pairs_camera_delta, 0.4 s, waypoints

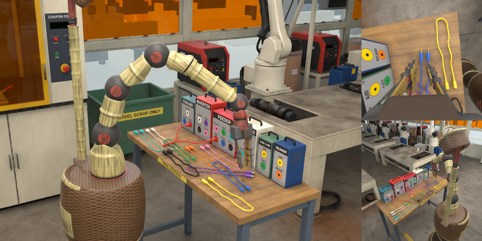R 288 192 1957, 11 98 19, -91 18 -38, 27. Base. Camera 958, 1 -94 -34

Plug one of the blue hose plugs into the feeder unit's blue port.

position x=+26 y=+94 z=-14 rotation rx=+8.0 ry=-0.6 rz=+3.7 grip=-8
